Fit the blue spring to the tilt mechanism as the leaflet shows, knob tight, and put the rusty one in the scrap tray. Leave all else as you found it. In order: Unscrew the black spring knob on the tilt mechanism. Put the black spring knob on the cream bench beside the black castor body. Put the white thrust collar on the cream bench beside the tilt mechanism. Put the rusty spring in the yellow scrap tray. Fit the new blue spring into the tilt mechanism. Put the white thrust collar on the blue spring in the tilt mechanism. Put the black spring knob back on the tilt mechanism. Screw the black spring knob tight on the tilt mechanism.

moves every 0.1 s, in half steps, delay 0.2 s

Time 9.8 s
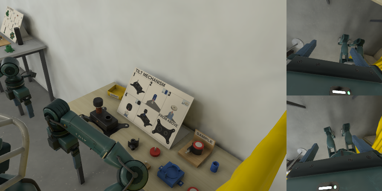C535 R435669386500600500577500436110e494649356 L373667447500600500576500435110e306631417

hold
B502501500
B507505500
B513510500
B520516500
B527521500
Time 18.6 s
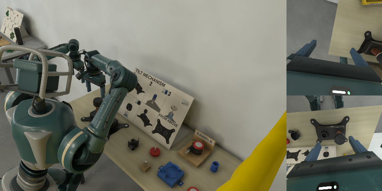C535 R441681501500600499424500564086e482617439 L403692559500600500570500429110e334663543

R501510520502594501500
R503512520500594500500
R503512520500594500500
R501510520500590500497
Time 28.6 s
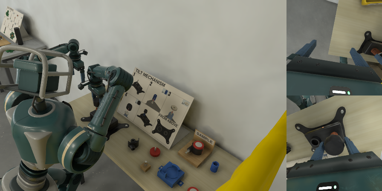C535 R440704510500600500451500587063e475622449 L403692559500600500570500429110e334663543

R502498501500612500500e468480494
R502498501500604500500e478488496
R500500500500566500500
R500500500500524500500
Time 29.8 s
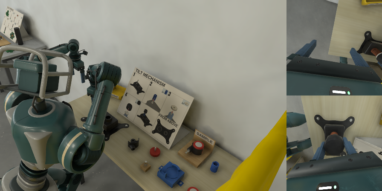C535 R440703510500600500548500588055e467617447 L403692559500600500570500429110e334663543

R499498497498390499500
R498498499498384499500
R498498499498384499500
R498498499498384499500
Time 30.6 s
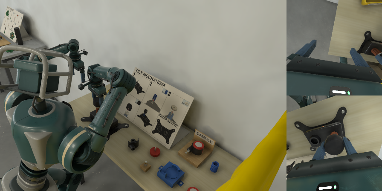C535 R441703510500600501423499564054e482627450 L403692559500600500570500429110e334663543

R498496499498386499500
R498496499499386497500
R498496499499384497500
R498496499501384498500
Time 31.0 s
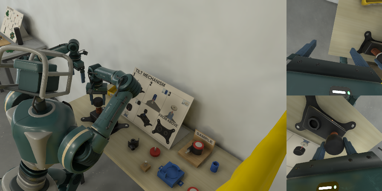C535 R441703510499600500403499477054e488636453 L403692559500600500570500429110e334663543

R498498499501384498500
R498498499501384498500e508522507
R496498499501386498500
R496498499501386498500
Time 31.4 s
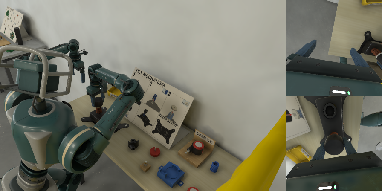C535 R441703510499600500444499417054e491641454 L403692559500600500570500429110e334663543

R496498499500384500500
R496498499500384500500
R496498499500384500500e505518504
R496498499500384500500
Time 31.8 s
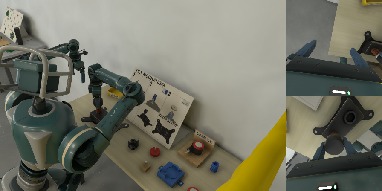C535 R441703510500600499523499403054e493646456 L403692559500600500570500429110e334663543

R496498499500386500500
R496498499500384500500
R496498499500384500500
R496498499500384500500
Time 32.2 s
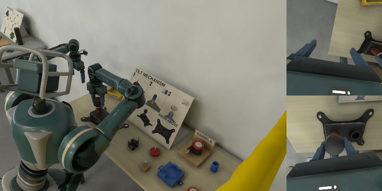C535 R441703510500600500592500462054e494652457 L403692559500600500570500429110e334663543

R496498499500386500500
R496498499500392500500
R496498499500432500500
R496498499500474500500
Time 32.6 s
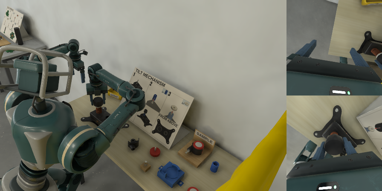C535 R441703510500600500594500534054e494655458 L403692559500600500570500429110e334663543

hold
hold
R496498499500500500514
R496498499500500500509
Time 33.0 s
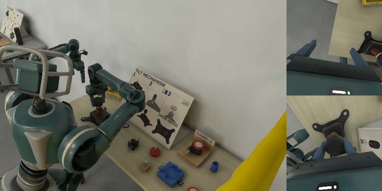C535 R441703510500600500580500560054e495657458 L403692559500600500570500429110e334663543

hold
hold
R500500500498508499500e498492499
R500500500498546499500e500486496
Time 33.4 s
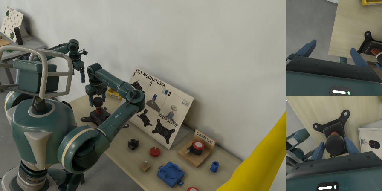C535 R440702510500600500579500561063e494657458 L403692559500600500570500429110e334663543

R500502500500588500500
R500502500502610501500
R500502500500616500500
R500502500500616500500
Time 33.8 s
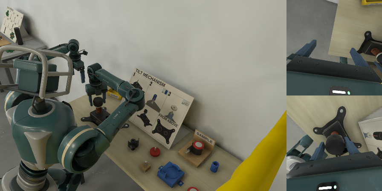C535 R440703510500600500597500522063e494654457 L403692559500600500570500429110e334663543

R500500500500614500500e496476494
R501500498500614500500
R502500501502616501500
R500502500502614501500
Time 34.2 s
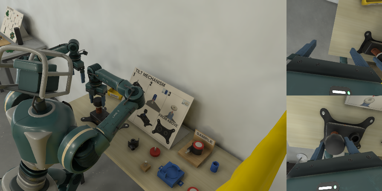C535 R440703510500600500582499443063e493649457 L403692559500600500570500429110e334663543

R500500500500614500500e495474492
R500500500500614500500
R500500500500616500500
R500500500500614500500
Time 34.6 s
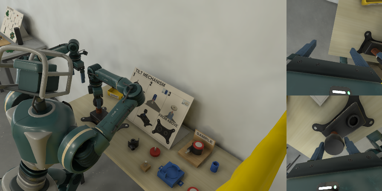C535 R440703510500600500512500401063e492645455 L403692559500600500570500429110e334663543

R500498500502614501500e488470491
R502500501502614501500
R500500500500616500500
R500500500500616500500
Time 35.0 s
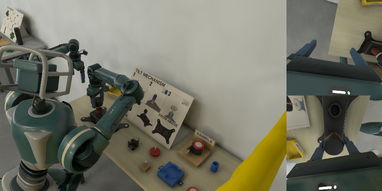C535 R440703510500600500443500418063e490641454 L403692559500600500570500429110e334663543

R500498500500614500500e482468491
R500500500500614500500
R500500500500614500500
R500500500500614500500
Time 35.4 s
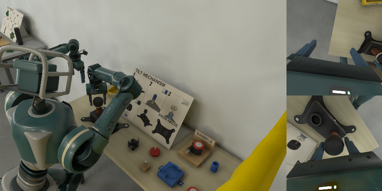C535 R440703510500600500400500498063e486633452 L403692559500600500570500429110e334663543

R500498500500614500500e472464489
R500498500500614500500
R500498500500614500500
R502500501500614500500
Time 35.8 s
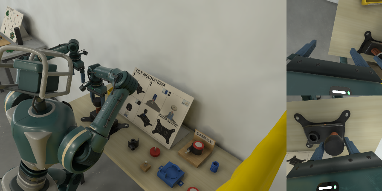C535 R440703510500600499424500565063e482628451 L403692559500600500570500429110e334663543

R502500501501616498500
R500500500501614498500
R501500498500606500500
R501500498500568500500
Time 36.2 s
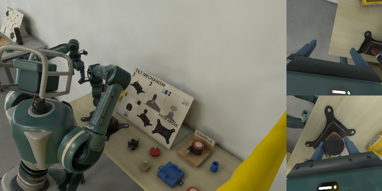C535 R440703510500600500508500600063e473620449 L403692559500600500570500429110e334663543

R500500500500528500500
hold
R500500500500500500460
R500500500500498500460
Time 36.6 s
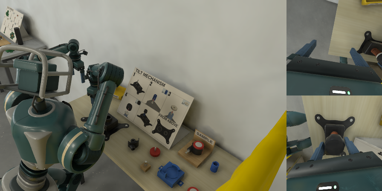C535 R440703510500600500548500588063e469618448 L403692559500600500570500429110e334663543

R500500500500498500460
R498500499500498500460
R498500499500492500490
R498498499500454500490
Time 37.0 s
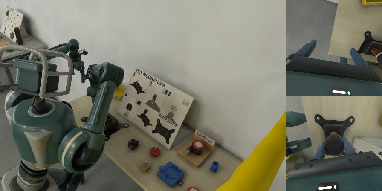C535 R441703510500600500547500588051e470618448 L403692559500600500570500429110e334663543

R498498499500412500490
R498498499499388502500
R498498499500384500500e536528507
R498496499500384500500
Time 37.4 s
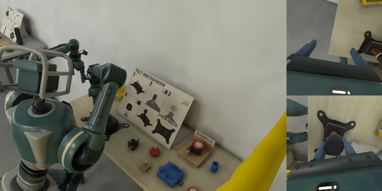C535 R441703510500600500508500600051e475622449 L403692559500600500570500429110e334663543

R498496499498384499500
R498496499498384499500
R498496499498384499500
R498496499498384499500
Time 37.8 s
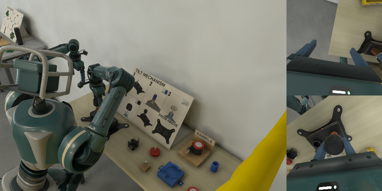C535 R441703510500600500439500579051e481626450 L403692559500600500570500429110e334663543

R498496499498384499500e520528510
R498496499498384499500
R498496499498386499500
R498496499498386499500
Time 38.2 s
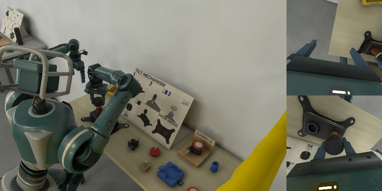C535 R441703510500600500400500496051e488635452 L403692559500600500570500429110e334663543

R498496499499384497500
R498496499501384498500
R498496499501384498500e506520507
R498496499501384498500
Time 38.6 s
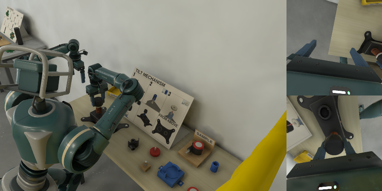C535 R441703510499600500436499423051e491642454 L403692559500600500570500429110e334663543

R498496499501384498500
R498496499501384498500
R496496499501384498500
R496496499500384500500
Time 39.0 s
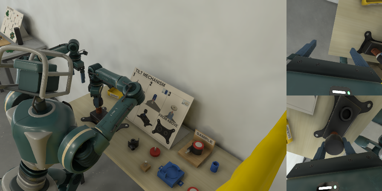C535 R441703510500600500503500400051e492645455 L403692559500600500570500429110e334663543

R496496499500384500500
R496496499500384500500e503514503
R496496499500384500500
R496496499500386500500
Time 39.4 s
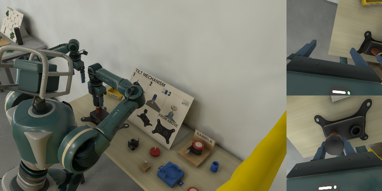C535 R441703510500600499577500436051e494651457 L403692559500600500570500429110e334663543

R496496499500384500500
R496496499500384500500
R496496499500392500500
R496496499500430500500
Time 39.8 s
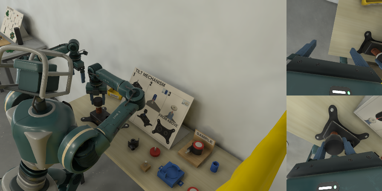C535 R441703510500600500597500524051e494655458 L403692559500600500570500429110e334663543

hold
hold
hold
R496496499500500500514
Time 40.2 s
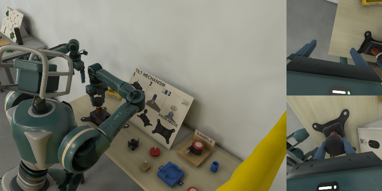C535 R441703510500600500579500561051e494657458 L403692559500600500570500429110e334663543

R496496499500500500513
hold
hold
hold
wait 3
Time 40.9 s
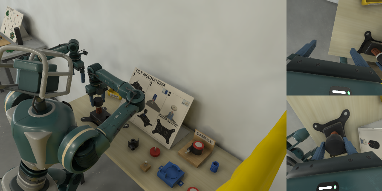C535 R440702510500600500579500561061e494657458 L403692559500600500570500429110e334663543

R500502500500526500500
R500502500500570500500e500486496
R500502500500602500500
R502500501500612500500
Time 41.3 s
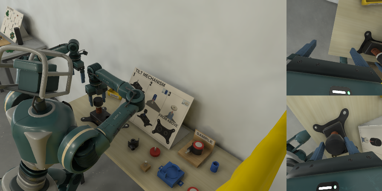C535 R440702510500600500591500542064e494655458 L403692559500600500570500429110e334663543

R500500500500614500500
R500502500500616500500
R500502500502616501500e498478493
R500502500502614501500
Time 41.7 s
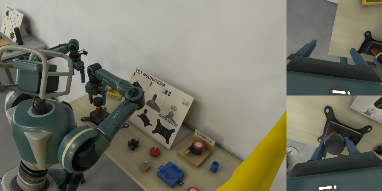C535 R440702510500600499596499471064e494653457 L403692559500600500570500429110e334663543

R500500500500614500500
R500500500499616502500
R502500501502614501500e494474493
R500500500500614500500
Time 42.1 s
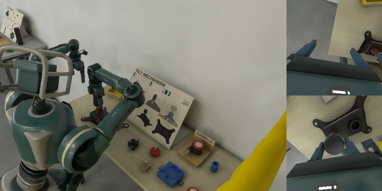C535 R440703510500600500543499410064e493649456 L403692559500600500570500429110e334663543

R500500500500614500500
R500500500500614500500
R500498500500616500500e488468491
R500498500500616500500
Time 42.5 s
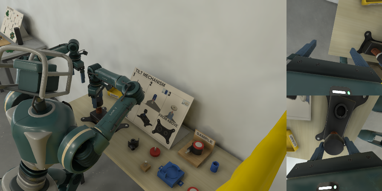C535 R440703510500600500452500412064e491643455 L403692559500600500570500429110e334663543

R500498500502614501500
R500500500500614500500
R500500500500614500500
R500500500500614500500e478466490
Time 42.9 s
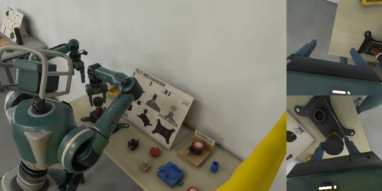C535 R440703510500600500403500477064e488636453 L403692559500600500570500429110e334663543

R500500500500616500500
R500500500500614500500
R502500501500614500500
R500498500500614500500
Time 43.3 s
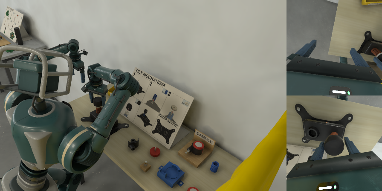C535 R440703510500600500413500548064e485631452 L403692559500600500570500429110e334663543

R500498500500614500500
R500500500500616500500e459464489
R500500500500616500500
R500498500500614500500
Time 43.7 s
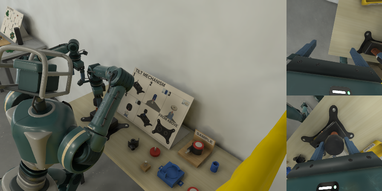C535 R440703510500600500487500599064e477623449 L403692559500600500570500429110e334663543

R500498500500588500500
R502500501500546500500
R500500500
hold
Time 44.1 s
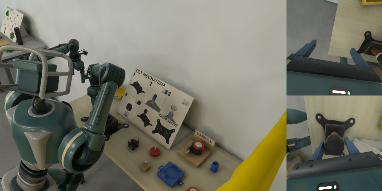C535 R440703510500600500546500589064e471619448 L403692559500600500570500429110e334663543

R500500500500498500460
R500500500500498500460
R500500500500500500460
R501500498500500500490
